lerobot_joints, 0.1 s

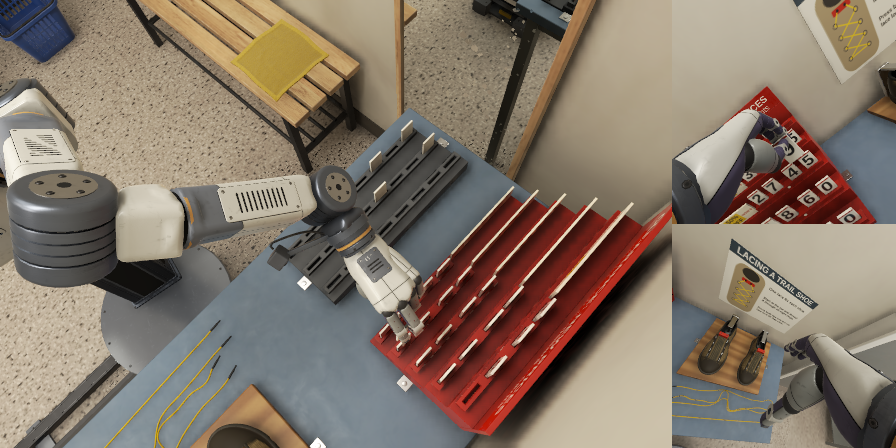R joints 125 18 -83 94 -91 96 -104, 498 6 506, 0 0 -100, 100 0 0, 96, tips 15 -12 123, 21 106 124, 4 106 125, -13 107 122, -28 104 102. L joints 116 4 127 99 -45 -67 -123, 596 511 234, 42 2 -91, -91 -4 -42, 0, tips 19 -60 114, 23 -72 127, 3 -68 128, -9 -33 67, -20 -33 62. Torso joints 722. Base. Camera 713 439 990, -37 10 -92, 55 82 -13
{"right_j1.pos": 125.3, "right_j2.pos": 18.2, "right_j3.pos": -83.1, "right_j4.pos": 94.3, "right_j5.pos": -91.1, "right_j6.pos": 96.5, "right_j7.pos": -104.1, "right_grip.pos": 100, "right_thumb_x.pos": 14.9, "right_thumb_y.pos": -12.0, "right_thumb_z.pos": 123.1, "right_index_x.pos": 21.1, "right_index_y.pos": 105.6, "right_index_z.pos": 124.2, "right_middle_x.pos": 3.9, "right_middle_y.pos": 106.3, "right_middle_z.pos": 125.3, "right_ring_x.pos": -12.6, "right_ring_y.pos": 106.7, "right_ring_z.pos": 121.6, "right_little_x.pos": -28.1, "right_little_y.pos": 104.4, "right_little_z.pos": 102.2, "left_j1.pos": 116.3, "left_j2.pos": 4.3, "left_j3.pos": 126.8, "left_j4.pos": 99.0, "left_j5.pos": -45.4, "left_j6.pos": -67.3, "left_j7.pos": -122.9, "left_grip.pos": 0, "left_thumb_x.pos": 19.3, "left_thumb_y.pos": -59.8, "left_thumb_z.pos": 113.9, "left_index_x.pos": 22.7, "left_index_y.pos": -72.5, "left_index_z.pos": 126.9, "left_middle_x.pos": 3.1, "left_middle_y.pos": -68.2, "left_middle_z.pos": 127.7, "left_ring_x.pos": -9.3, "left_ring_y.pos": -32.6, "left_ring_z.pos": 67.0, "left_little_x.pos": -19.8, "left_little_y.pos": -33.5, "left_little_z.pos": 62.4, "t1.pos": 721.9, "forward.pos": 0.0, "left.pos": 0.0, "turn_left.pos": 0.0}

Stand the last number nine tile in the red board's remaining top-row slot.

{"right_j1.pos": 125.3, "right_j2.pos": 18.2, "right_j3.pos": -83.1, "right_j4.pos": 94.2, "right_j5.pos": -91.1, "right_j6.pos": 96.4, "right_j7.pos": -104.1, "right_grip.pos": 100, "right_thumb_x.pos": 14.9, "right_thumb_y.pos": -12.0, "right_thumb_z.pos": 123.1, "right_index_x.pos": 21.1, "right_index_y.pos": 105.6, "right_index_z.pos": 124.3, "right_middle_x.pos": 3.9, "right_middle_y.pos": 106.3, "right_middle_z.pos": 125.3, "right_ring_x.pos": -12.6, "right_ring_y.pos": 106.7, "right_ring_z.pos": 121.6, "right_little_x.pos": -28.1, "right_little_y.pos": 104.4, "right_little_z.pos": 102.2, "left_j1.pos": 115.0, "left_j2.pos": 5.3, "left_j3.pos": 127.0, "left_j4.pos": 88.2, "left_j5.pos": -47.9, "left_j6.pos": -60.8, "left_j7.pos": -115.7, "left_grip.pos": 0, "left_thumb_x.pos": 19.7, "left_thumb_y.pos": -63.8, "left_thumb_z.pos": 111.3, "left_index_x.pos": 22.6, "left_index_y.pos": -69.9, "left_index_z.pos": 126.6, "left_middle_x.pos": 3.2, "left_middle_y.pos": -65.3, "left_middle_z.pos": 127.0, "left_ring_x.pos": -9.6, "left_ring_y.pos": -32.6, "left_ring_z.pos": 67.1, "left_little_x.pos": -18.5, "left_little_y.pos": -34.1, "left_little_z.pos": 62.7, "t1.pos": 722.1, "forward.pos": 0.0, "left.pos": -0.1, "turn_left.pos": 0.0}
